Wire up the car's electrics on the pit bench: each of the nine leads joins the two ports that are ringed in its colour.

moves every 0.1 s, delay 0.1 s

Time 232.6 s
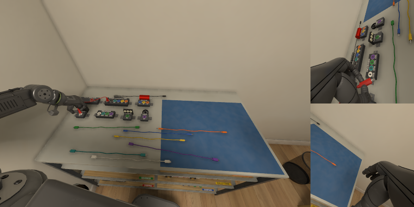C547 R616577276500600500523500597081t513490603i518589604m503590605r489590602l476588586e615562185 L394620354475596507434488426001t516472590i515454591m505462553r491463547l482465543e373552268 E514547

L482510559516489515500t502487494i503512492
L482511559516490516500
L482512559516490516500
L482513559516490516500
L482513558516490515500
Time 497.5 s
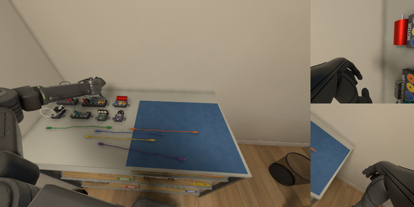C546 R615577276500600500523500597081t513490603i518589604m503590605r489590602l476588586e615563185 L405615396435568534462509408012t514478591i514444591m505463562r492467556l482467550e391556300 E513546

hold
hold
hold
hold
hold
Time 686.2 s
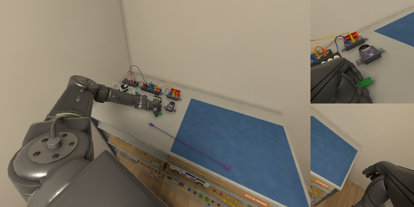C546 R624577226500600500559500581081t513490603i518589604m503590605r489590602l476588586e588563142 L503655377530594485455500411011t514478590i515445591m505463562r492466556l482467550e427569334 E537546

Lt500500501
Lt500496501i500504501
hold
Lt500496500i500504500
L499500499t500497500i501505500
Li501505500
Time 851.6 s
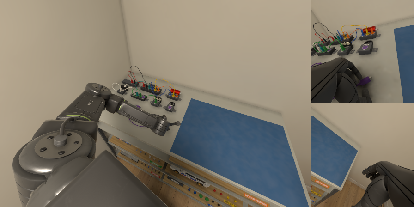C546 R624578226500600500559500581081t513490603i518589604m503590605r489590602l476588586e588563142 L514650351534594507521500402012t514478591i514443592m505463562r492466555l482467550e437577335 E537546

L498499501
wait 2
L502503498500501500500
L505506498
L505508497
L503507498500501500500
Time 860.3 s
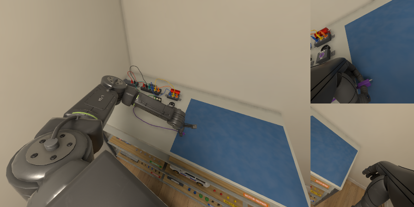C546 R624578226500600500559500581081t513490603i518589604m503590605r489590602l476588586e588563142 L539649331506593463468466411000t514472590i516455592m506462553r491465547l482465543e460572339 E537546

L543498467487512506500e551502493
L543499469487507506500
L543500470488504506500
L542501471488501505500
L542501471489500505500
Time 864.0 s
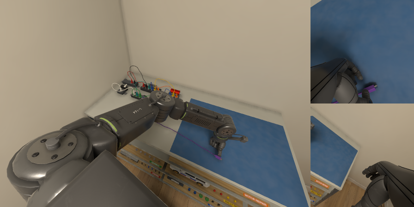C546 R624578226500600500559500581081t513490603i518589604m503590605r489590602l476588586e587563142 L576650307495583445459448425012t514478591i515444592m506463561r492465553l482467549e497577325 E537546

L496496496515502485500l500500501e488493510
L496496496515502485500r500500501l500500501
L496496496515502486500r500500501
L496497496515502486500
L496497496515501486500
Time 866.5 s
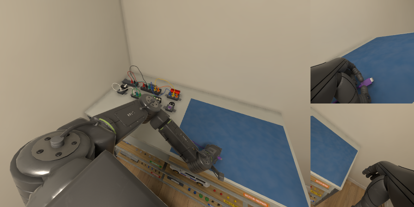C546 R624578226500600500559500581081t513490603i518589604m503590605r489590602l476588586e588563142 L574652303543590499440528425003t515472590i515450591m505463562r492466555l482467550e486586327 E537546

Lt500501501m500500501r500500501
Li499496502m500500501l500500501
hold
L498499500
hold
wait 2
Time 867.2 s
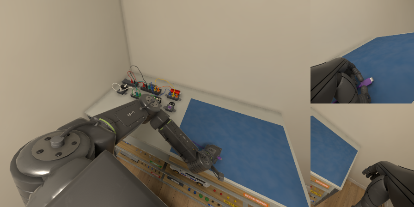C546 R624578226500600500559500581081t513490603i518589604m503590605r489590602l476588586e588563142 L573651303543590499440528425004t515473590i515448592m505463562r492466556l482467550e486586327 E537546

L499502500
L501504501
L502505502
L502504503
L502503504
L502503504
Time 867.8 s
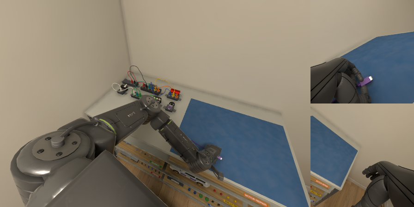C546 R624578226500600500559500581081t513490603i518589604m503590605r489590602l476588586e588563142 L574653304543590499440528425004t515473590i515448592m505463562r492466556l482467550e486587327 E537546

L502503503
L501503502
L500502501
hold
hold
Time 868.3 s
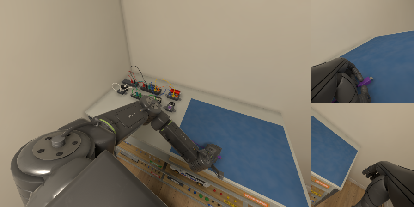C546 R624578226500600500559500581081t513490603i518589604m503590605r489590602l476588586e588563142 L576654305543590499440528425004t515473590i515449591m505463562r492466556l482467550e487588326 E537546

L500501501i499499501
L501500502
L501500503
L502500504i499498502
L502500504499500501500
L502501504498500502500t499500501
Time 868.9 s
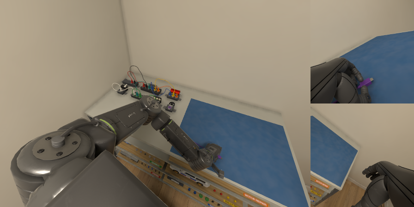C546 R624578226500600500559500581081t513490603i518589604m503590605r489590602l476588586e588563142 L576654306543590499439527425004t515473590i515449591m505463562r492466556l482467550e487587326 E537546

L501502503494500505500i499498502e504492502
L500504502490500508500
L499503500488500509500
L499503501489500509500t500501500i500501499
L499502500492500506500
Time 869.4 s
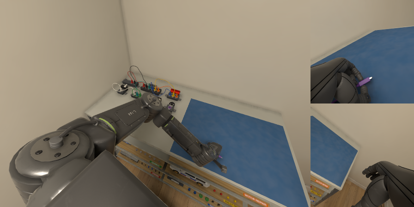C546 R624578226500600500559500581081t513490603i518589604m503590605r489590602l476588586e588563142 L577655306534593487437512423004t514472590i515447593m505463562r492466556l482467550e488584328 E537546

hold
hold
hold
Lt500502502
hold
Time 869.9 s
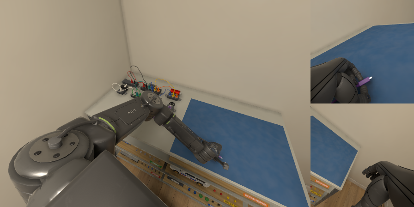C546 R624578226500600500559500581081t513490603i518589604m503590605r489590602l476588586e588563142 L577655306531594483437507423004t515472590i515448592m505463562r492466556l482467550e488583328 E537546

hold
Lt500503502
L499501500
hold
hold
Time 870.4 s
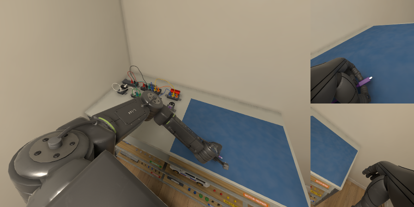C546 R624578226500600500559500581081t513490603i518589604m503590605r489590602l476588586e588563142 L577655306531594483437507423004t515472590i515448592m505463562r492466556l482467550e488583328 E537546

Lt500503502
hold
Lt499504502
hold
hold
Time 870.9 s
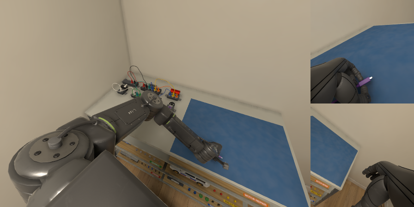C546 R624578226500600500559500581081t513490603i518589604m503590605r489590602l476588586e588563142 L577655306531594483437507423004t515472590i515448592m505463562r492466556l482467550e488583328 E537546

hold
hold
hold
hold
hold
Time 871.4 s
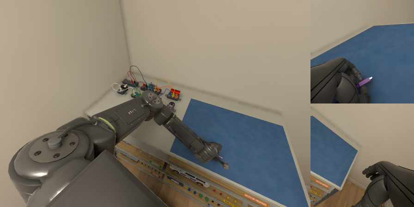C546 R624578226500600500559500581081t513490603i518589604m503590605r489590602l476588586e588563142 L577655306531594483437507423004t515472590i515448592m505463562r492466556l482467550e488583328 E537546

hold
Lt499504502
hold
hold
Lt499510502i499496499
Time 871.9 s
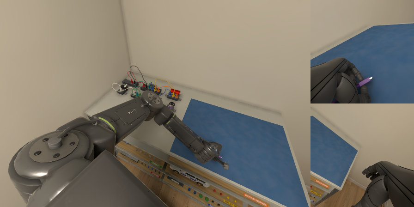C546 R624578226500600500559500581081t513490603i518589604m503590605r489590602l476588586e588563142 L577655306531594483437507423004t515472590i515448592m505463562r492466556l482467550e488583328 E537546

L498500499t499511502
Lt499511502
Li500499500
hold
hold
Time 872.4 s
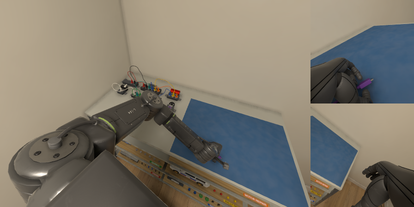C546 R624578226500600500559500581081t513490603i518589604m503590605r489590602l476588586e588563142 L577655306531594483437507423015t515481591i514444591m505463562r492466556l482467550e488583328 E537546

Lt499503501
Lt499502501
Lt499501500
hold
Lt499500500
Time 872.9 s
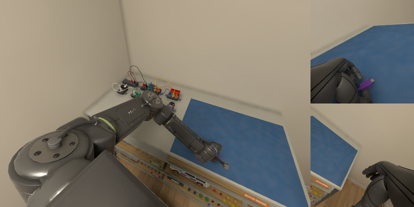C546 R624578226500600500559500581081t513490603i518589604m503590605r489590602l476588586e588563142 L577655306531594483437507423014t515480590i514444591m505463562r492466556l482467550e488583328 E537546

Lt499499499
hold
hold
hold
hold
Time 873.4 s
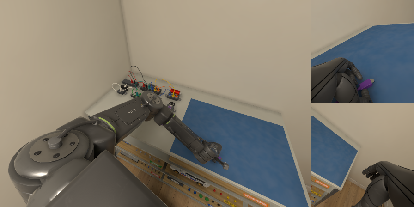C546 R624578226500600500559500581081t513490603i518589604m503590605r489590602l476588586e588563142 L576655306531594483437507423013t514479589i514444591m505463562r492466556l482467550e488583328 E537546

hold
hold
Lt499500500
hold
hold
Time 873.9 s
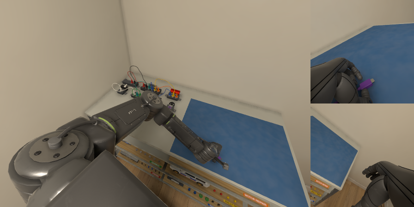C546 R624578226500600500559500581081t513490603i518589604m503590605r489590602l476588586e588563142 L576655306531594483437507423013t514479589i514444591m505463562r492466556l482467550e488583328 E537546

L498500500497498502500t499500501
L497501500494497504500e504494501
L497501500495497504500
L497501500497499503500
Lt499501501i500501500
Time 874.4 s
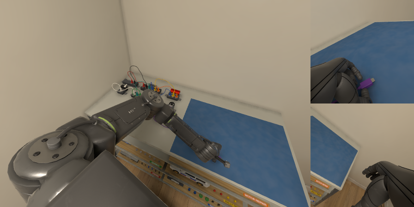C546 R624578226500600500559500581081t513490603i518589604m503590605r489590602l476588586e588563142 L576656306528594479439500421012t514479590i515444591m505463562r492466556l482467550e489581328 E537546

Lt500496500i501504499m500500499r500500498l501500499
Lt500492498i501508497m500500497l501500498
L499500500t501490497i502509496r500500497
Lt500502501i499496501m500500501r500500501l500500501
Lt500506503i499493503m500500502
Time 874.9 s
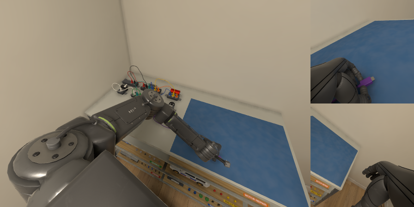C546 R624578226500600500559500581081t513490603i518589604m503590605r489590602l476588586e588563142 L576656306527594479439500421004t514473589i516449589m505463560r492466554l482467548e489581328 E537546

Lt500507503i498492503m500500503
Lt500503502i500500501
Lt500497500i500504500
hold
Lt500496500i501505500
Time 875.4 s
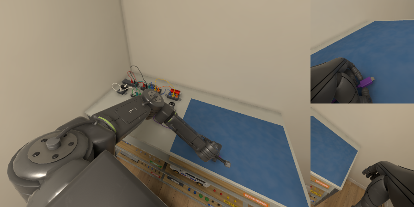C546 R624578226500600500559500581081t513490603i518589604m503590605r489590602l476588586e588563142 L576655306527594479439500421007t515475590i515447591m505464563r492466555l482467550e489581328 E537546

Lt500497500i501505500
hold
Lt499501500i499500500
L499501500t500500499i500502499m500500499r500500499
Lt500498498i501504498m500500497r500500497l500500498
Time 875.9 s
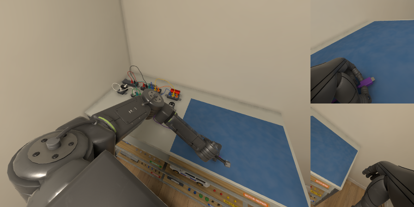C546 R624578226500600500559500581081t513490603i518589604m503590605r489590602l476588586e588563142 L576656306527594479439500421004t515474590i515450591m505463563r492466555l482467550e489581328 E537546

Li501504498l501500498
Lt500496499i500504499m500500497
Li500504499m500500497r500500498l501500498
Lr500500498
Lt500496499m500500497r500500498l500500498
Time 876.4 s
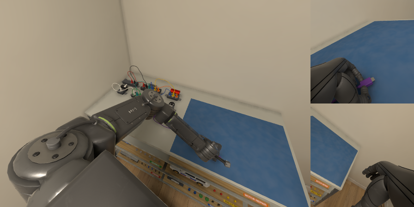C546 R624578226500600500559500581081t513490603i518589604m503590605r489590602l476588586e588563142 L576656306527594479439500421003t515473590i515451591m505463557r492466551l483467546e489581328 E537546

hold
L498495499t500493498i501506497m500500497r500500498l500500498
L497482500t501490496i502509495
L495467501t501491497i502509496r500499498l500499498
L490454503500501500500t501495498i501506497m500499498e490471515
L485447504500502500500t501494498i501507497r500499499e485464518
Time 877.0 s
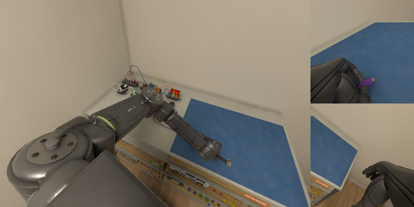C546 R624578226500600500559500581081t513490603i518589604m503590605r489590602l476588586e587563142 L575649306527594479439500421003t515473590i516451592m505463554r492466549l482467544e487576331 E537546

L478442505500503500500t501493497i501508496r500499499l500499499e479458520
L474439507500504500500t501492496i501509495e474457519
L472437507500504500500t501491496r499499499e468457518
L472436507500504500500t501490496i501510494e468456514
Re501500501 L472436507499504500500e466455511
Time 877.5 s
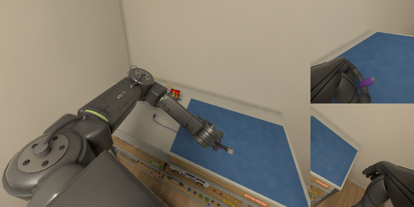C546 R624578226500600500559500581081t513490603i518589604m503590605r489590602l476588586e588563142 L566624309526594478436501423003t515473590i515451592m505462553r492464547l482465543e476558339 E537546

L472436507499504500500e463454508
L472435507500504500500
L471436507500504500500
L471436508500504500500
L471436508499504501500e458464495
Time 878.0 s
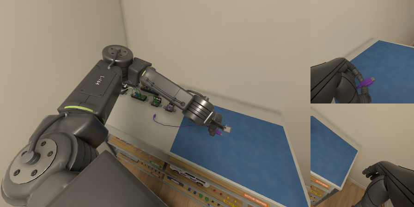C546 R624578226500600500559500581081t513490603i518589604m503590605r489590602l476588586e588564142 L555598312526594477432501427003t515473590i515452592m505462553r491464547l482465543e460541341 E537546

L472435507500505501500e459466492
L473435507500504500500e460469490
L474437506500504500500e463475489
L477440506499504500500e469479489
L482445504499504500500
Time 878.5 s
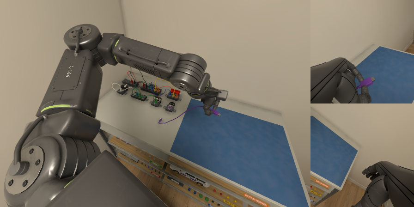C546 R624578226500600500559500581081t513490603i518589604m503590605r489590602l476588586e588564142 L543569316524594475427500431003t515473590i515452592m505462553r491464547l482465543e444529337 E537546

L488450503500504500500
L494454501500504500500
L497459500500504500500
L498465500500504500500
L498478501
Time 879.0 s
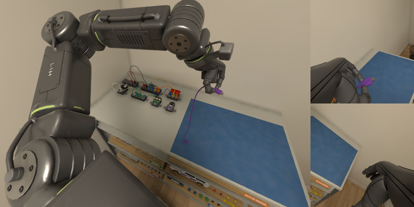C546 R624578226500600500559500581081t513490603i518589604m503590605r489590602l476588586e588564142 L540551316522594474424500435003t515473590i515452592m505462553r491464547l482465543e440524334 E537546

L497497502501500502500
L495515504502497503500
L493530507503495504500t500493497i501508496e498504501
L493532508503495503500t500496498i501505497
L494523506
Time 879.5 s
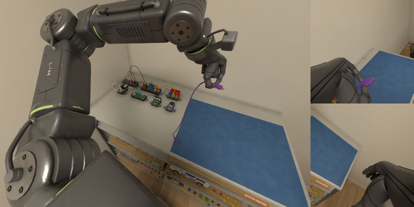C546 R624578226500600500559500581081t513490603i518589604m503590605r489590602l476588586e588564142 L538555319519595477426499433004t515473590i515451592m505462553r491464547l482465543e440524334 E537546

L496511502502498501500
hold
Lm500500501
hold
hold
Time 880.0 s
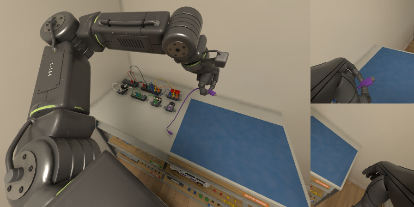C546 R624578226500600500559500581081t513490603i518589604m503590605r489590602l476588586e588564142 L538558319519596479427499432004t515473590i515452592m505462553r491464547l482465543e440525335 E537546

hold
hold
hold
L490512512501498502500
L481525524502496503500
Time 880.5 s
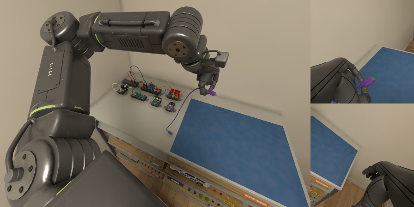C546 R624578226500600500559500581081t513490603i518589604m503590605r489590602l476588586e588564142 L538558319519596479427499432004t515473590i515452592m505462554r491464547l482465543e439525335 E537546

L472534537503495504500
L467536543503494504500
L465536546504494504500t500494498i501506497
L465535547504493504500t500493497i501507496m500500499e470522493
L465535547504493504500t501492497i502508496e472521492
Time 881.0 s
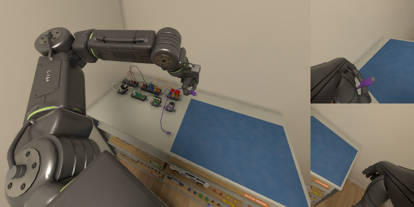C546 R624578226500600500559500581081t513490603i518589604m503590605r489590602l476588586e588564142 L525574338514598485433498426004t515473590i515452592m505462553r491464547l482465543e427536334 E537546

L465535547504494505500t501491496i502509495e476519492
L465535546504494505500t501490496i502510494e478518492
L465535546504494505500e481516492
L465535546506494507500
L465536545508495510500
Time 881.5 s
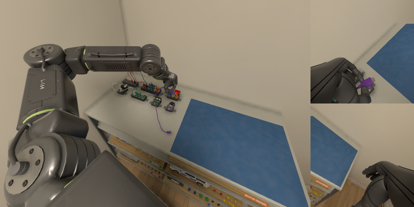C546 R624578226500600500559500581081t513490603i518589604m503590605r489590602l476588586e588564142 L512588356509599490440498420004t515473590i515452592m505462553r491464547l482465543e417543330 E537546

L464536544510496514500
L465536542512496517500
L465536542513497519500
L465537542514497520500
L464537542514497520500e512504507
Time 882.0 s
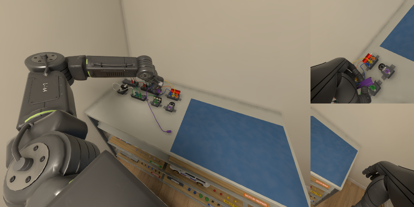C546 R624578226500600500559500581081t513490603i518589604m503590605r489590602l476588586e588564142 L496603375488599505445497417004t515473590i515452592m505462553r491464547l482465543e417547331 E537546

L465538542514497520500
L465537542514497520500
L465538541513498520500
L465538542514498520500
L466537542514498520500
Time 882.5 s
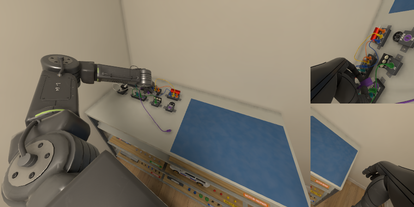C546 R624578226500600500559500581081t513490603i518589604m503590605r489590602l476588586e588564142 L480620394460589522449498414004t515473590i515452592m505462553r491464547l482465543e424551334 E537546

L470537540514497519500
L475537536512498517500
L484535530509499512500
L493532524
L502526519
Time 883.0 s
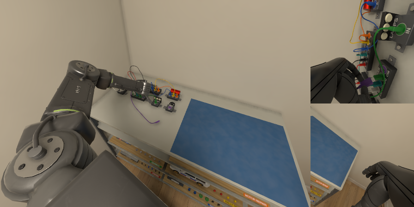C546 R624578225500600500559500581081t513490603i518589604m503590605r489590602l476588586e588564141 L468635410439572533452499412004t515473590i515452592m505462553r491464547l482465543e435560338 E537546

L506520516501500500500
L507512510
hold
Lt501491496i501508495
Lt501495498i501505497r500499499
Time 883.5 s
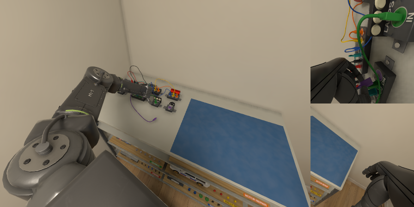C546 R624578225500600500559500581081t513490603i518589604m503590605r489590602l476588586e588564141 L469642415438571534452500412004t515473590i515452592m505462553r491464547l482465543e441564339 E537546

Lt501496498
hold
Lm500500501r500500501
Li501504498
L500500500
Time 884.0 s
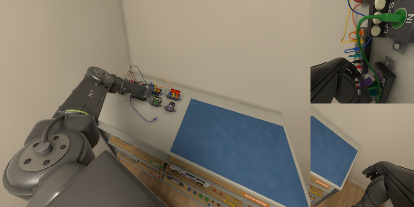C546 R624578225500600500559500581081t513490603i518589604m503590605r489590602l476588586e588564142 L469642416438571534452500412004t515473590i516452592m505462553r491464548l482465543e442564339 E537546

hold
hold
hold
L503499503
L506500506
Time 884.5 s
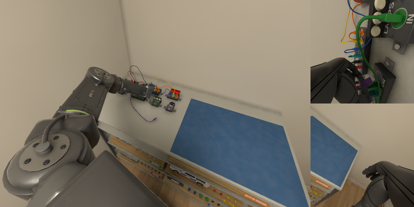C546 R624578225500600500559500581081t513490603i518589604m503590605r489590602l476588586e588564142 L470642416438571534452500412004t515473590i516452592m505462554r491464548l482465543e442564339 E537546

L509502507
L509504504
L506505498
L501505493
L496503491
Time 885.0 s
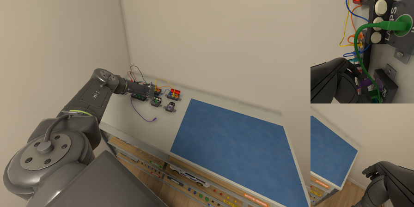C546 R624578225500600500559500581081t513490603i518589604m503590605r489590602l476588586e588564141 L473644417438571534452500412004t515473590i516452592m505462554r491464548l482465543e446566339 E537546

L493501492
L494500495
hold
hold
hold
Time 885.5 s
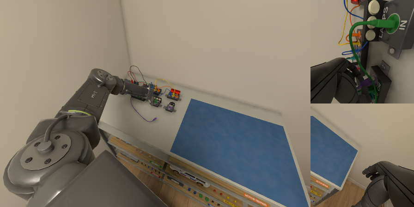C546 R624578225500600500559500581081t513490603i518589604m503590605r489590602l476588586e588564142 L471645415438571534452500412004t515473590i516452592m505462554r491464548l482465543e444566339 E537546

L497499499502500499500
L495499499504500498500t500497499r500501500l500500501
L494500501504500498500i500503498m500500501r500501501
L495501502m500501502l500500502
L497502501t500498500r500501502
L499502500m500500502l501501502
